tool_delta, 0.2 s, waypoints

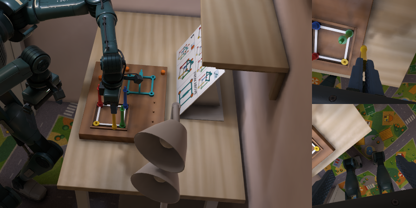R -283 946 853, 0 100 0, -47 0 -88, 110. L -92 1074 995, 1 100 0, -6 0 -100, 6. Base. Camera 1262, 4 72 69, 100 -5 0

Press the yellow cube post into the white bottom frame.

R500500500 L456477504500499500494 B500500500
